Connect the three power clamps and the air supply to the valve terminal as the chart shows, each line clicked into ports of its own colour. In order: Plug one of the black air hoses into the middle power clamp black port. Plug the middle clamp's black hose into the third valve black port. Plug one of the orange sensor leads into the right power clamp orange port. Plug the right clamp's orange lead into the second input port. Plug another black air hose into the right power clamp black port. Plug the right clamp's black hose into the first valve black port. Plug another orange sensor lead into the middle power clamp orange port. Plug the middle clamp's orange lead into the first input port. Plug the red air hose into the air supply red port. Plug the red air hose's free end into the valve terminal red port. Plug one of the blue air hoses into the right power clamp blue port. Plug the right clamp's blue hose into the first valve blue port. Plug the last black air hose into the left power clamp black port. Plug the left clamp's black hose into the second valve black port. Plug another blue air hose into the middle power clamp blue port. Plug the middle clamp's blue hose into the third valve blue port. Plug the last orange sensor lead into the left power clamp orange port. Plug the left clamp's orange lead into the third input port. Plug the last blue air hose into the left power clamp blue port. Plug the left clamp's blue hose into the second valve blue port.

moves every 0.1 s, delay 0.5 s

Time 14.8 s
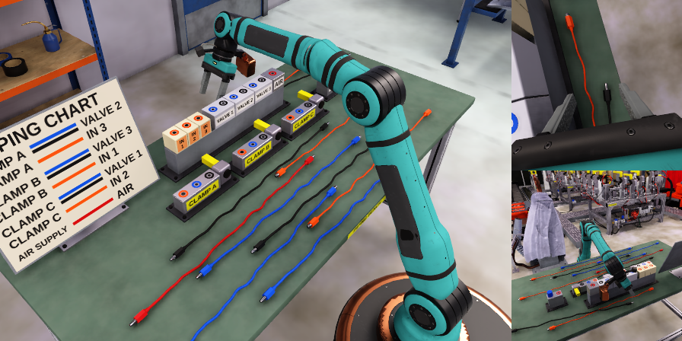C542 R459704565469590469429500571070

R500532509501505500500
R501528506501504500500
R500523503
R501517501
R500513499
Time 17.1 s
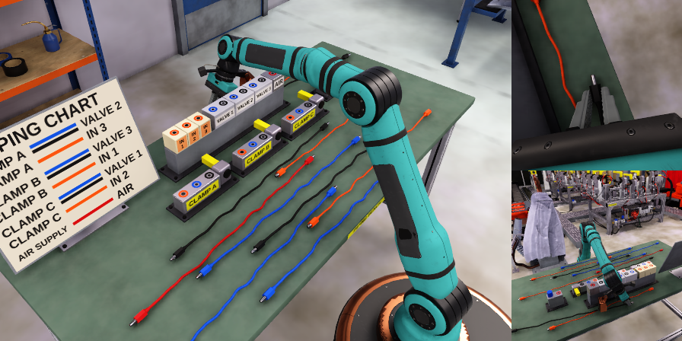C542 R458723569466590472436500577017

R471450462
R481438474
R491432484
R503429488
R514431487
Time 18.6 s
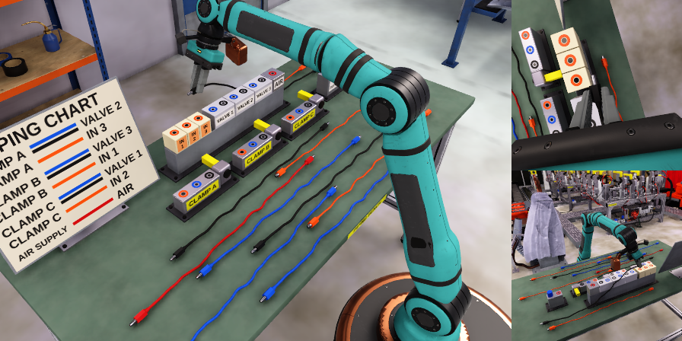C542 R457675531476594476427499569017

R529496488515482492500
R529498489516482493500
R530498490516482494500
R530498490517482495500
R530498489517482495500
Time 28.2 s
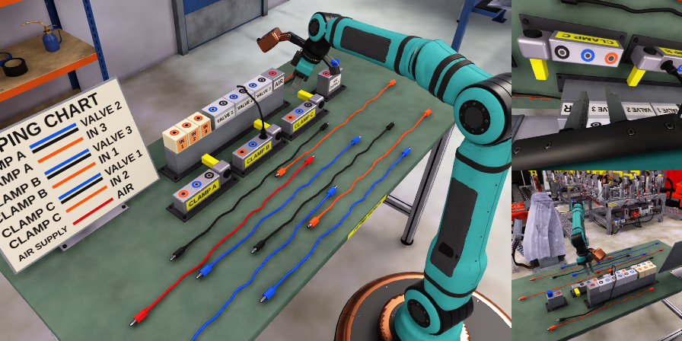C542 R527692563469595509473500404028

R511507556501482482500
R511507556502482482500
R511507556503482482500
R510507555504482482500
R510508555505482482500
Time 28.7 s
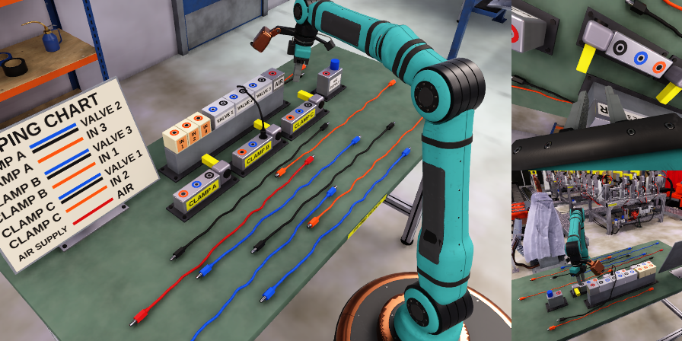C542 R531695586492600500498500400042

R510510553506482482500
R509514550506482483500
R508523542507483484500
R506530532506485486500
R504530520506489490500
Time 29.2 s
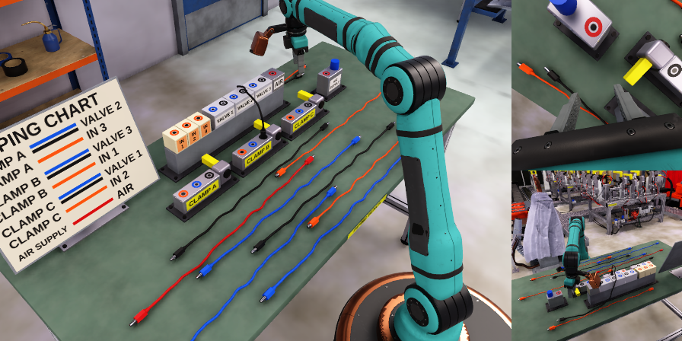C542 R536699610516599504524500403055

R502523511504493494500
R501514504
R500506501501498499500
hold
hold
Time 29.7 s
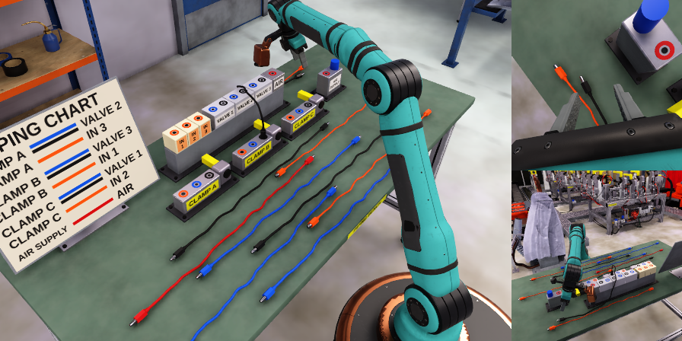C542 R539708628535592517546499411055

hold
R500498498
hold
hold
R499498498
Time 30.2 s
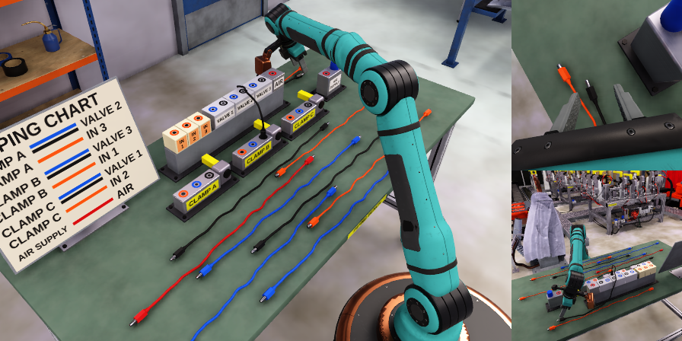C542 R539713630538590522550500413055

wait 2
R499501501500496500469
R497506504500492500500
R496512507500487500500
R495517508501485500500
R497518506501488500500
R498517502
R500515500500497500500
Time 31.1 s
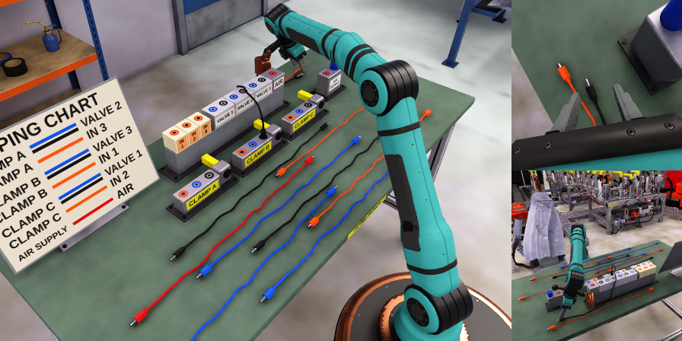C542 R539713630537590522552500414031

R500513499
R500509499
R500505499
hold
hold
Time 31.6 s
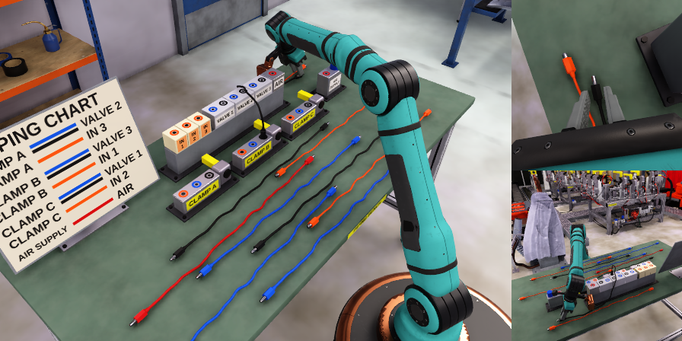C542 R537720633534590528564500423024

hold
R500499499500500500476
hold
hold
hold
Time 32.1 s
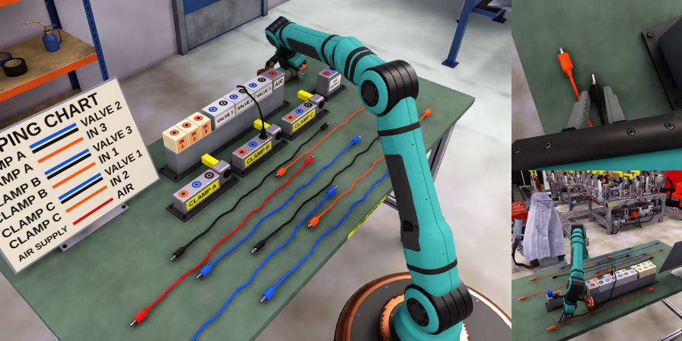C542 R538724633533590528564500424024

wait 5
R500499499
hold
hold
R499492497500501501500
R498483493499503503500
R496469486496507506500
R495459478493512509500
R493459472491515512500
R492463469491517514500
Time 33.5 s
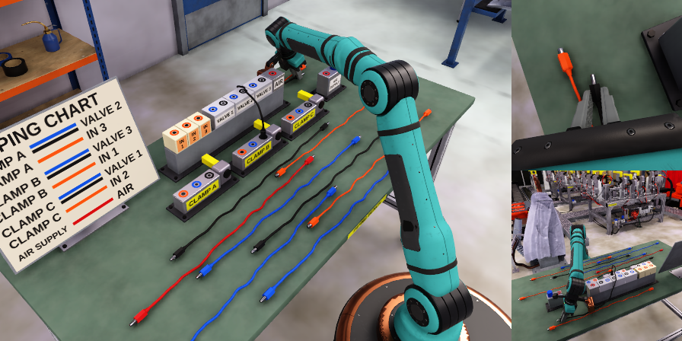C542 R537724633533590528564500423014

R491468467491518515500
R491470466492518516500
R491472466492518517500
R490472466493518517500
R490472466494518518500
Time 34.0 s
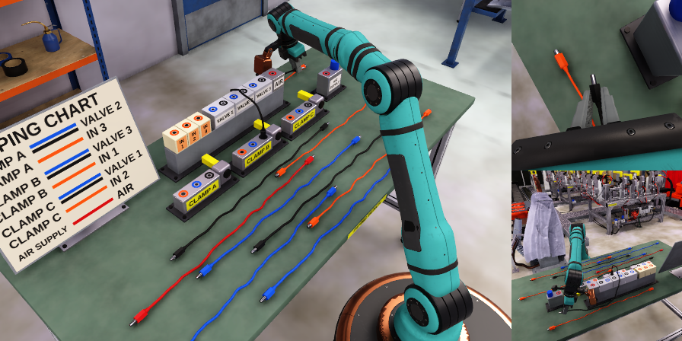C542 R535711625525595516552500415014

R490473466495518518500
R491473466496518518500
R492472467497518518500
R491473467498518518500
R491472467499518518500
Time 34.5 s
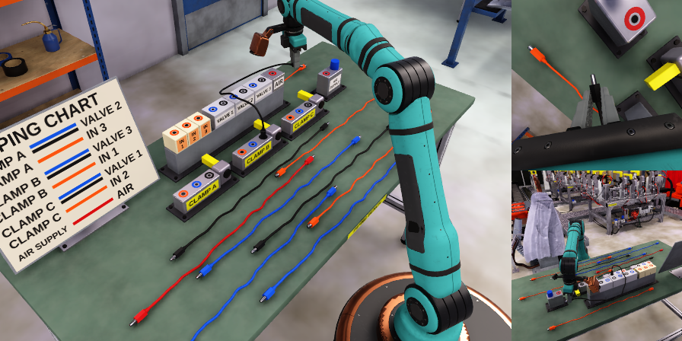C542 R531700612505600502529500404014

R490473466500518518500
R491473466501518518500
R491473466502518518500
R491473467503518518500
R491472467504518518500
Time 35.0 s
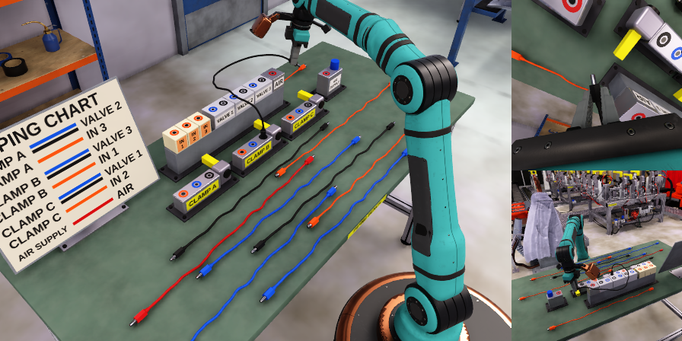C542 R528689599480598499504500400014

R491472467505518518500
R491472466506518518500
R491473466506518517500
R491473466507518517500
R491474467508518516500
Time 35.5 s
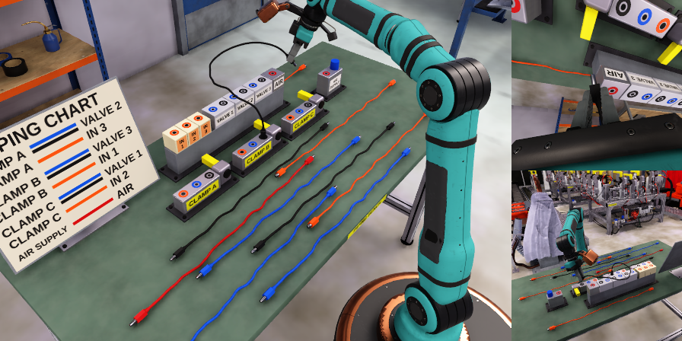C542 R524679586457590510478500402014

R491475468509517516500
R489477470510517516500
R486484475512516516500
R482493483513514517500
R475510497514510517500
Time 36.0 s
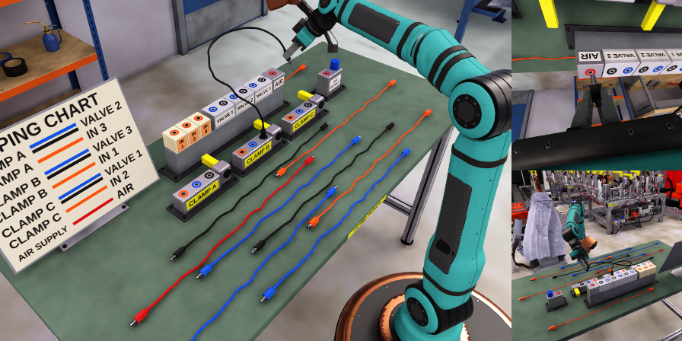C542 R520669573442576529454500411014

R469526511513507516500
R468537521510504512500
R470539524507502508500
R478531520
R485521514
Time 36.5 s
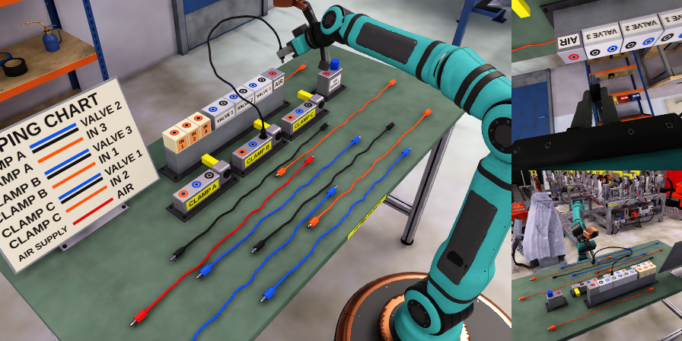C542 R514664565435555553437500423014

R492510507501500501500
hold
hold
R500499499
hold
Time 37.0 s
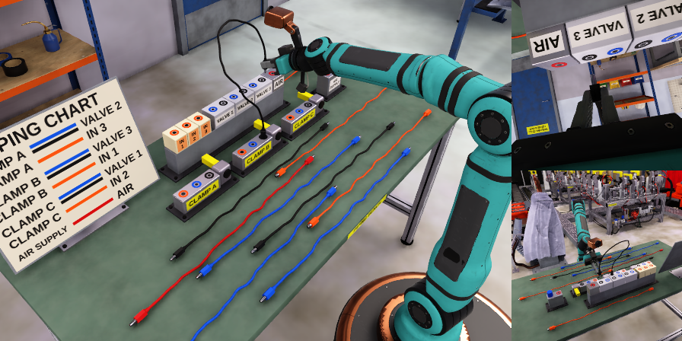C542 R503677573432542560434500425014

hold
hold
hold
R500506499
R500513499
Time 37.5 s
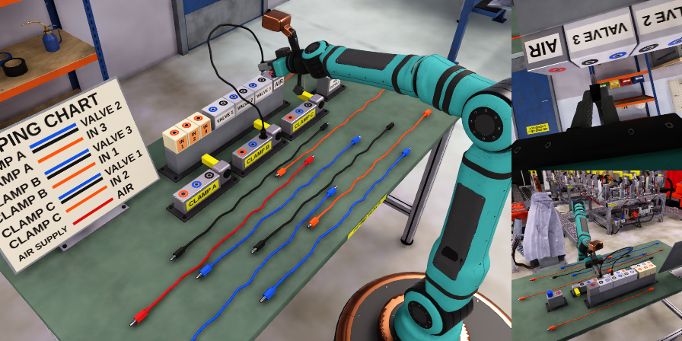C542 R502679574432542560434500425014

R500516499
R500512499
R501508499
R501506498
R501504499
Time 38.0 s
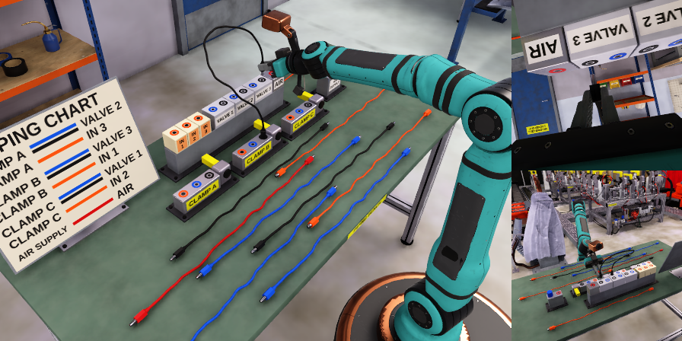C542 R502680574432542560434500425014

hold
hold
R501502498
hold
hold
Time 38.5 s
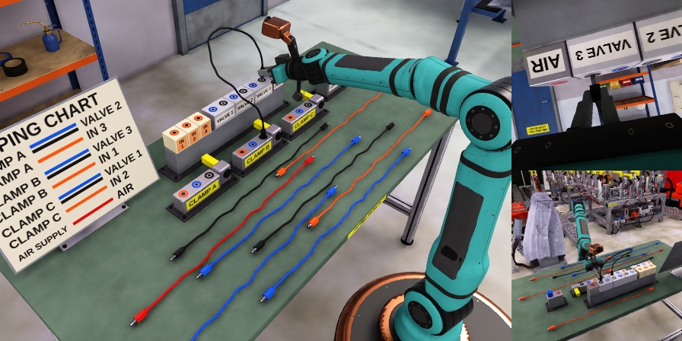C542 R502684574431541560434500425014

R501505498
R501510498
R501513498
R501514498
hold
R501510498
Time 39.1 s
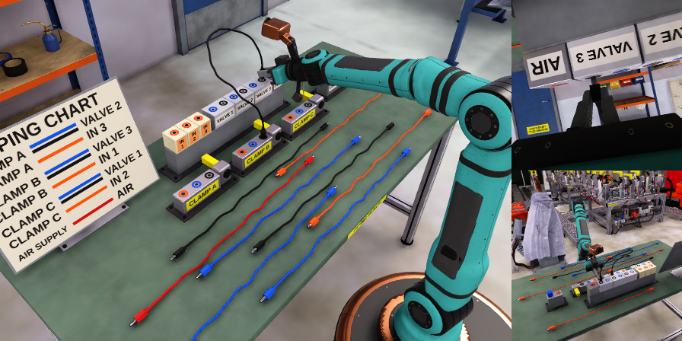C542 R501685574431541560434500425014

hold
hold
hold
R501502498
R501499498
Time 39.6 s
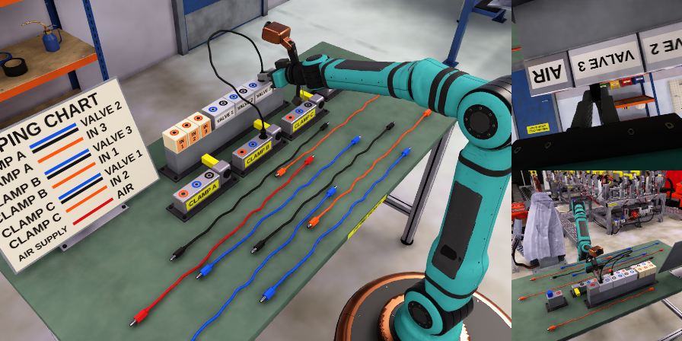C542 R501688574431540561434500425014

R501498498
hold
hold
hold
hold
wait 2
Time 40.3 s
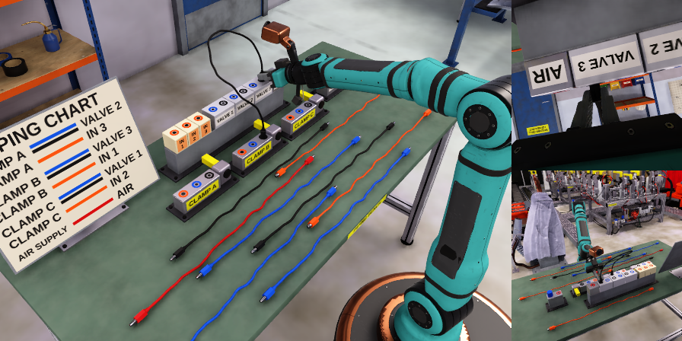C542 R501688574432541560434500425014

R502498497500500500514
hold
R501498498
hold
R501497499
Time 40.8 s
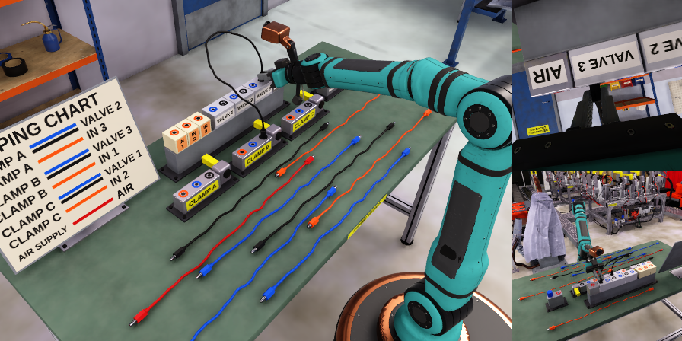C542 R501688574432541560434500425014

R505491495
R511481490499500499500
R519468483
R525457477497500497500
R529451474495500495500
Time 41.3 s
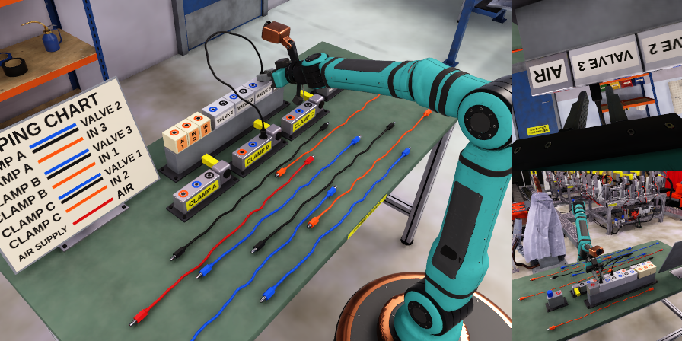C542 R502687574432541560434500425028

R532449474493499492500
R535451477490498488500
R539456483488496485500
R541468493487492484500
R543481505488489484500
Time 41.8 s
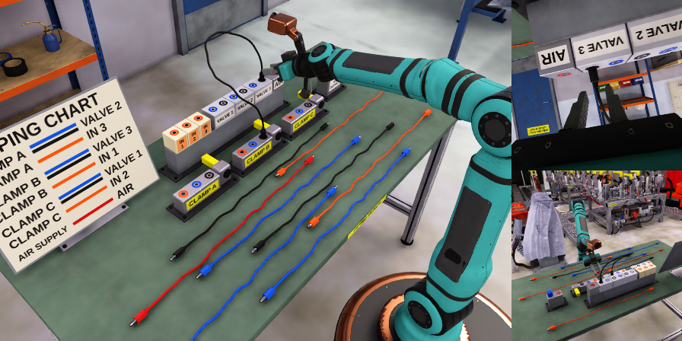C542 R509675567432545559434500425028

R541495516489485484500
R539504524490483485500
R536509529491481485500
R534510533492481486500
R530508536493481485500
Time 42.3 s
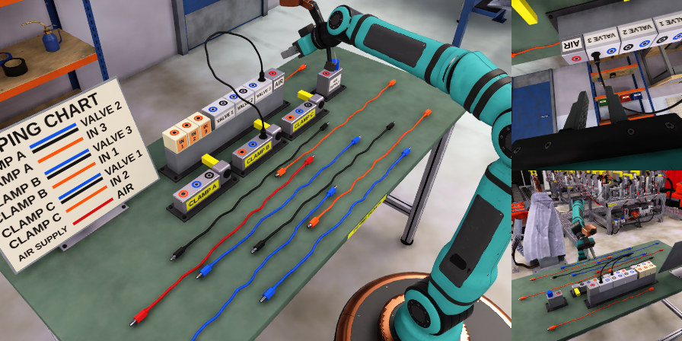C542 R524660562439565546440500420028

R525506540494481485500
R520504543495481485500
R516503546495480485500
R515502548496481484500
R513501548497481484500
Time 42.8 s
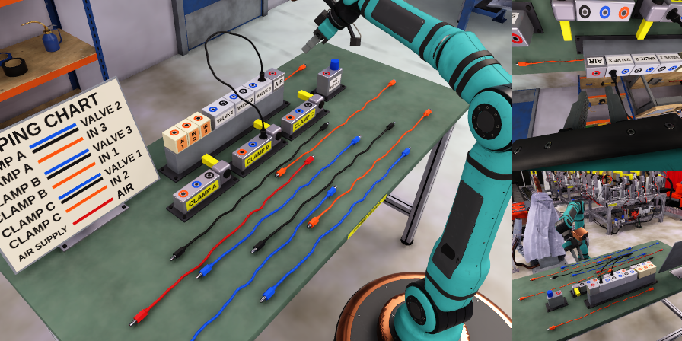C542 R538662573446581523461500408028

R512501547498481484500
R511502546499481484500
R509506546500481484500
R507510544501481484500
R503517541502481484500
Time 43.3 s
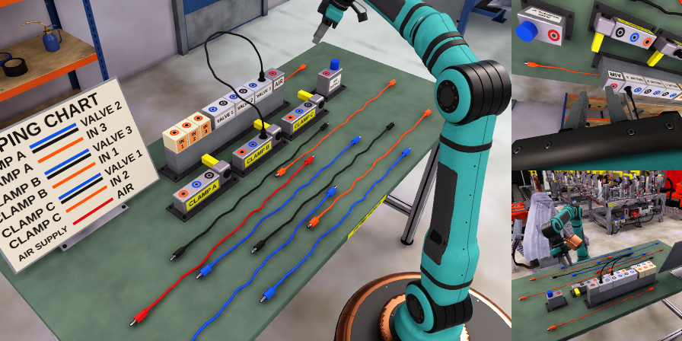C542 R546664592462592505486500401028

R501523538503481484500
R498528536504482484500
R497532535504482484527
R496534534505482484500
R495535533506481484500
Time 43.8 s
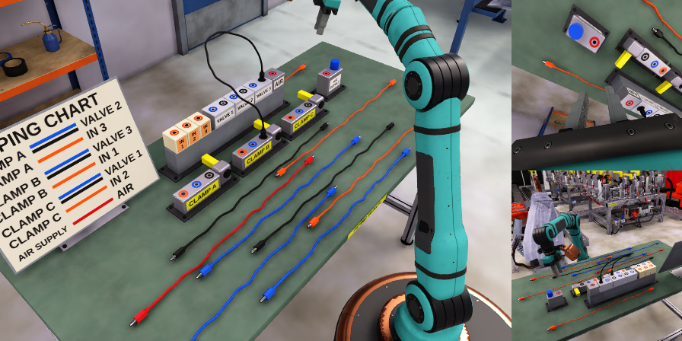C542 R549667611483598498513500401028

R495535533507481485500
R495535532508481485500
R495536533508481486500
R494537533509482486500
R495538533510482487500
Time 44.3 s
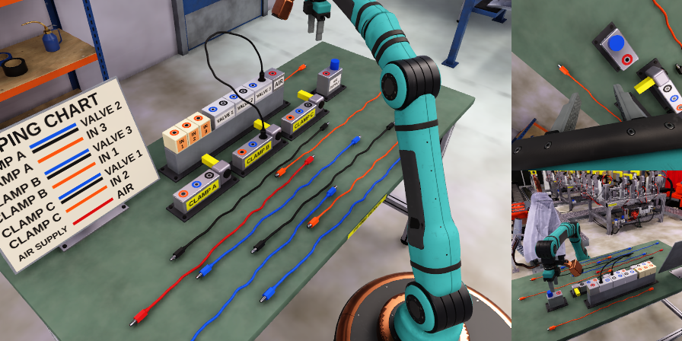C542 R548680626505600502538500408055

R495540532511482488500
R495542529510483490500
R496541525509485492500
R497534517507490494500
R498524510505493496500
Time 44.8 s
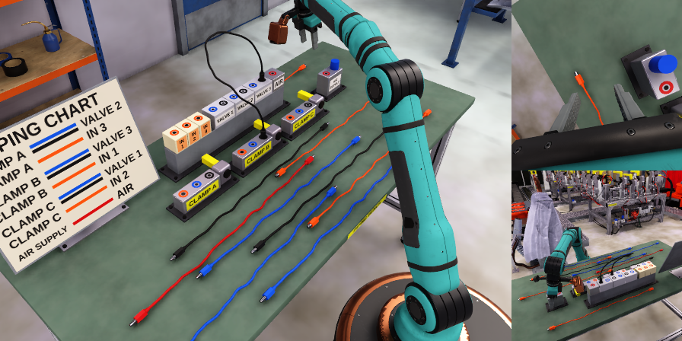C542 R546695640522596517561500421055

R499512504
hold
hold
hold
R500500499500500500469
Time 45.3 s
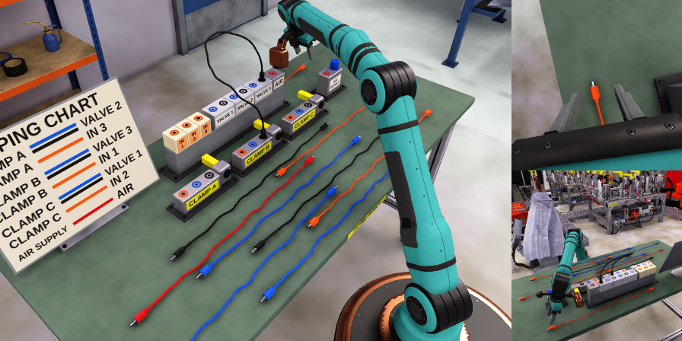C542 R544711649529590532575500434055

R498503499
R496507499
R495512499
R495516499
R497518499
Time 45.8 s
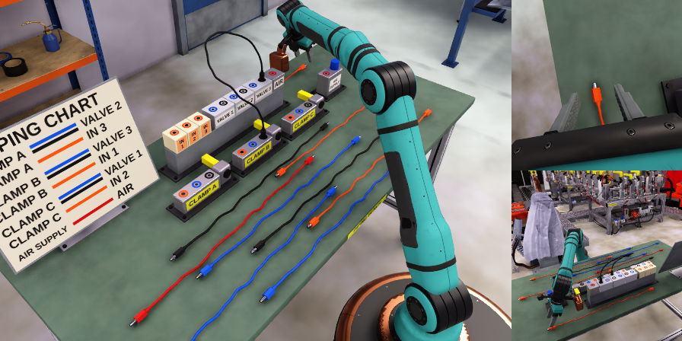C542 R544713650528590533576500435043

R498517499
R500515498
R500512498
R500509498
R500505499
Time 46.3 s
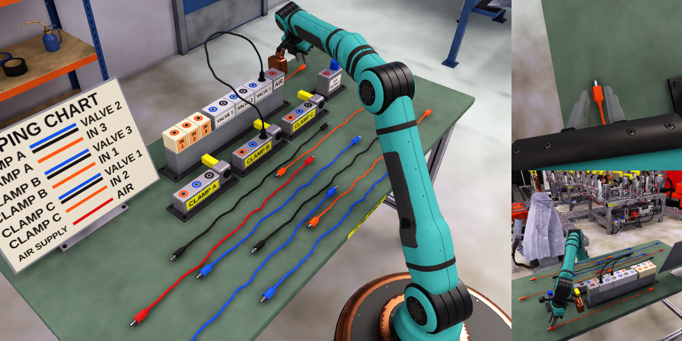C542 R543718650529590533576500435024

hold
hold
R500499499500500500476
hold
hold
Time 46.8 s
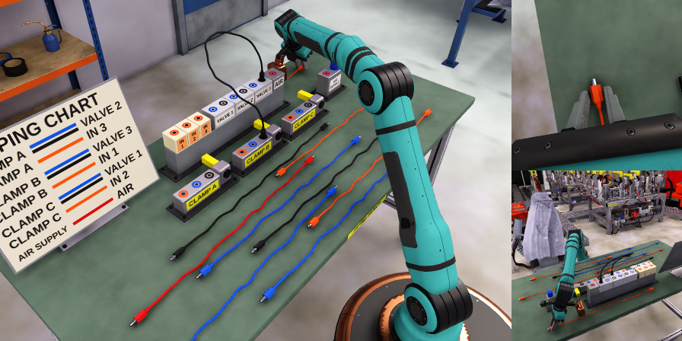C542 R543724650529590533576500435024

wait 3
R500490497
R501481494
R503463489
R506448483
R508437478
R510431473
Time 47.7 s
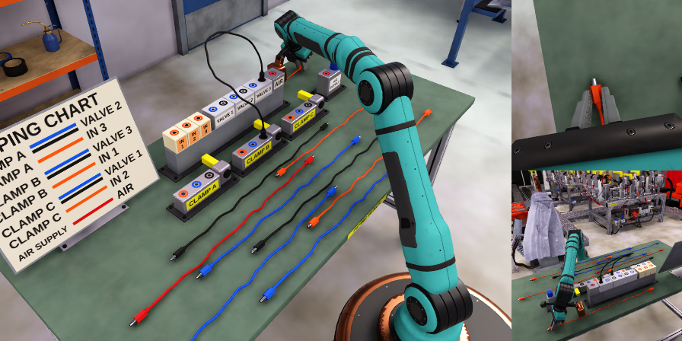C542 R543724650529590533576500435017

R511431470
R512432468500501500500
R513432466499502501500
R513433466498504502500
R512435465495508505500
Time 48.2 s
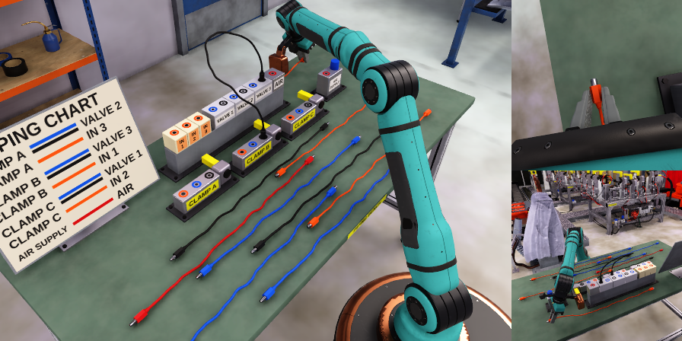C542 R544708645528590533576500435017

R510440465492512508500
R507450465490516510500
R504462465489518512500
R501476463489518513500
R498485460489519514500
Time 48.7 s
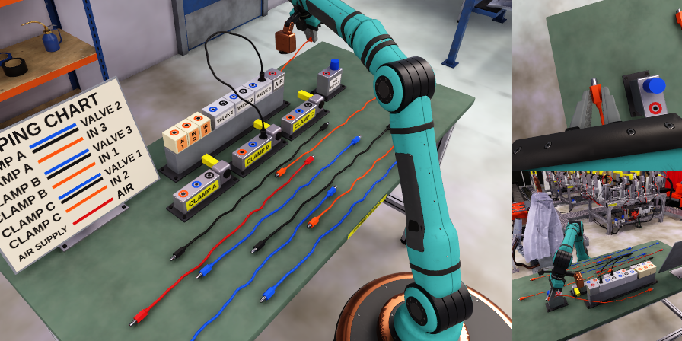C542 R549681632528591532574500433017

R495492457490519515500
R493495455491519516500
R492497454492519516500
R492498453492519517500
R492499453493519517500
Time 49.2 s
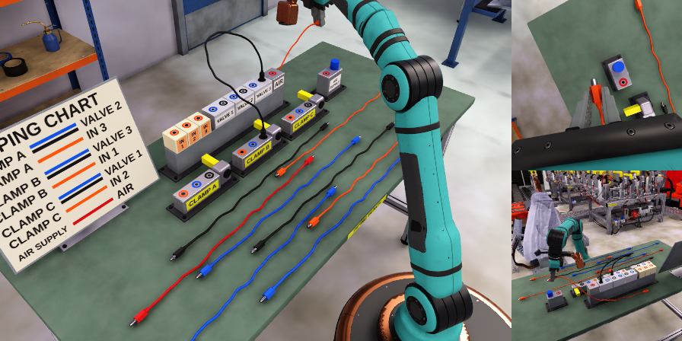C542 R551664619518597514558501419017

R492499453494519517500
R492499453496519517500
R492499453497518518500
R492499453498518518500
R492501454499518518500
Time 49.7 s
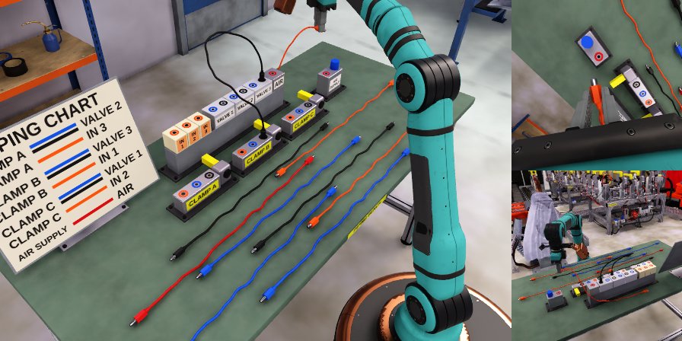C542 R549663601499600500534500406017

R492504455499519518500
R493508457500519518500
R494514459501519518500
R494519461503519518500
R494523462504519517500
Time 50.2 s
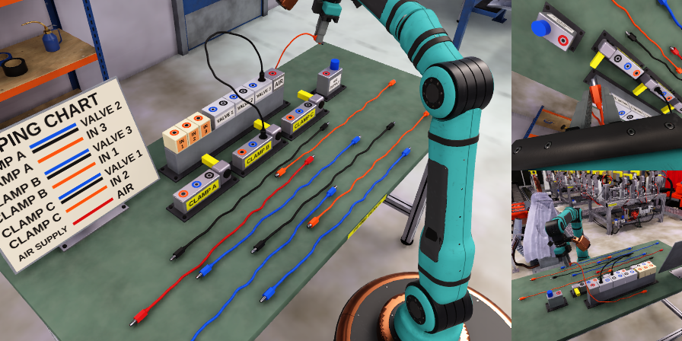C542 R546663583474597498509500400017

R494526463505519517500
R494527463505519517500
R494528464506519517500
R494528464507518516500
R494529465508518515500
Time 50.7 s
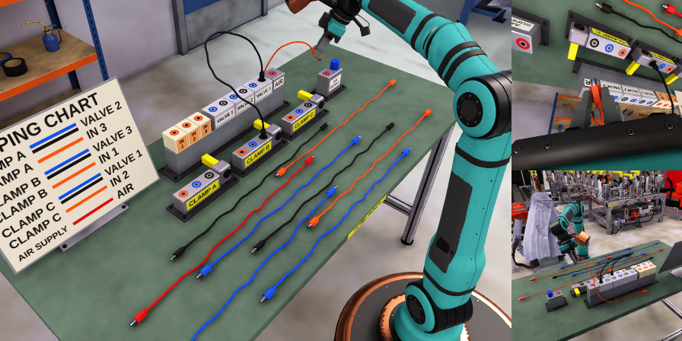C542 R543668566452587508482500402017

R493529466509518515500
R492529469510518515500
R487529477511516515500
R482529486511514515500
R476529499510511513500
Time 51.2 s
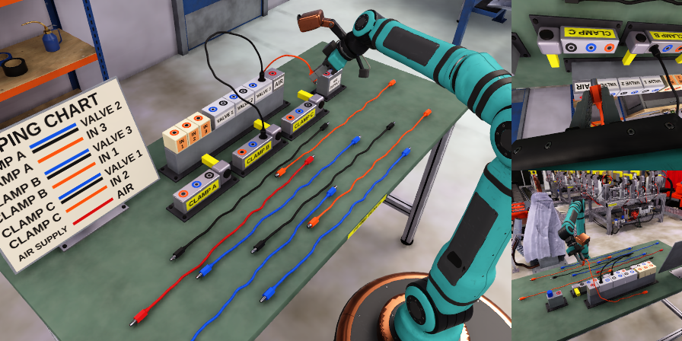C542 R540680552438572529457500410017

R473527510508507510500
R473523517506504507500
R477517517504502505500
R484511513
R491505507
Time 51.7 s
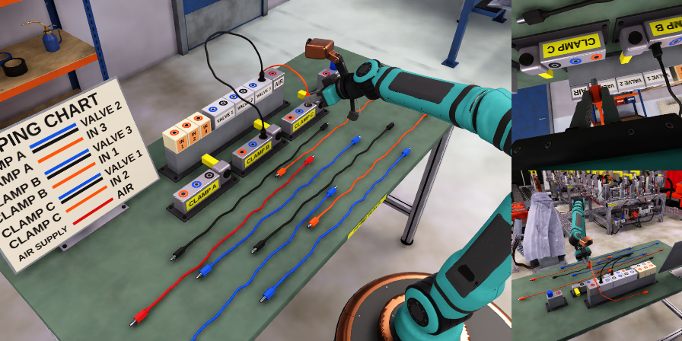C542 R534692543433553553438500421017

hold
R499499500501500500500
hold
hold
hold
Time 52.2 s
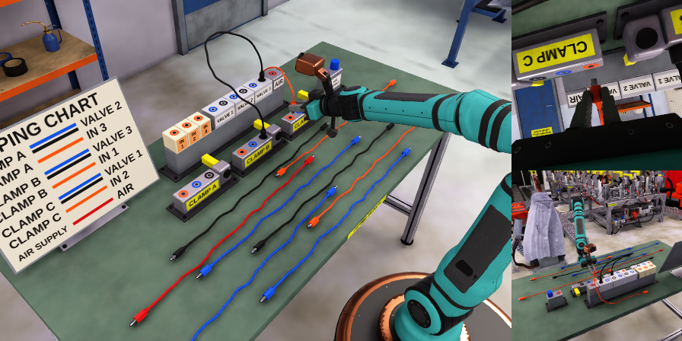C542 R525700548432543559434500425017

hold
hold
hold
R501505500
R501512500
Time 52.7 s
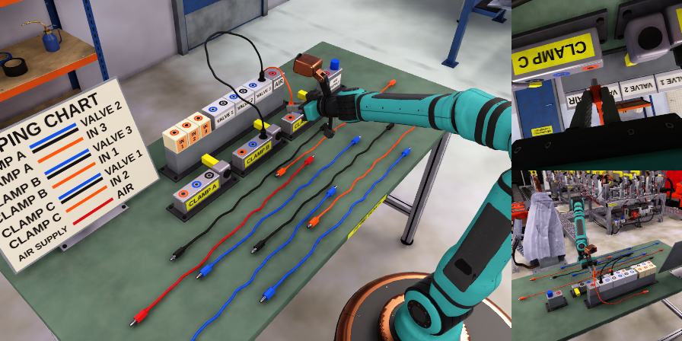C542 R524701549432543560434500425017

R501514500
R501512499
R501508499
R500506499
hold
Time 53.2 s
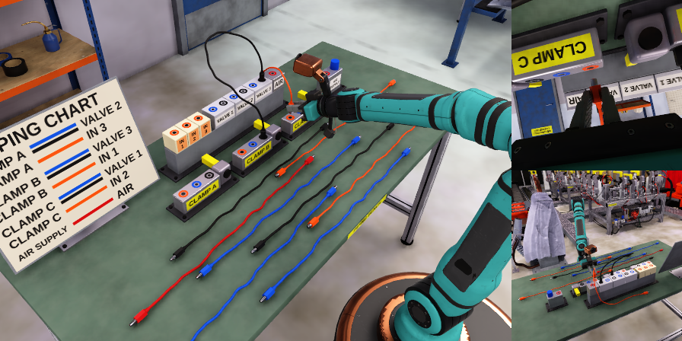C542 R524701549432543560434500425017

R500502499
hold
hold
hold
R501503499
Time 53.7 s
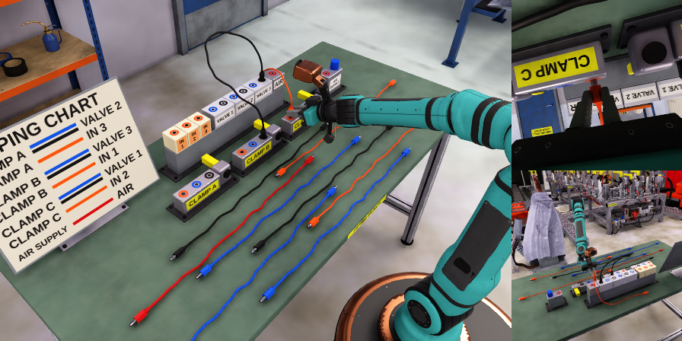C542 R524706549432542560434500425017

R501506499
R500509499
R500511499
hold
R500509499
hold
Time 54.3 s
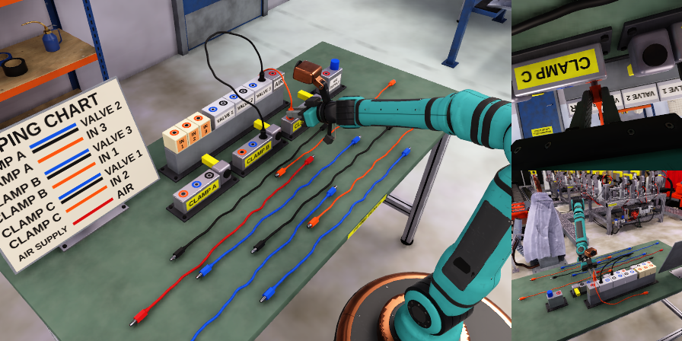C542 R524707549432542560434500425017

hold
hold
R500502499
R500498499
R501497499
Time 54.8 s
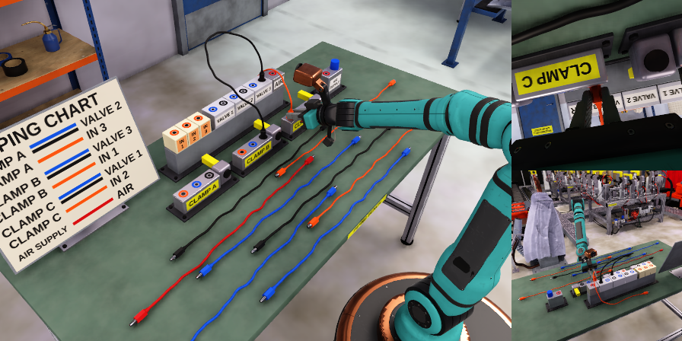C542 R524708549432541560434500425017

hold
hold
hold
hold
R501497499500500501515
R501497499500500501511
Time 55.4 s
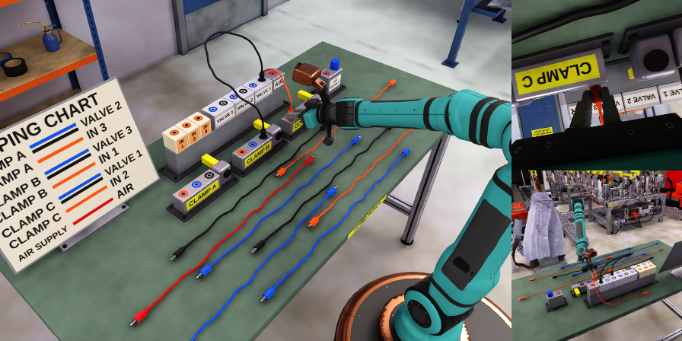C542 R524708549432543560434500425017

hold
R500499499
R502496497
R506491493500500499500
R513481487
R521471481498500498500
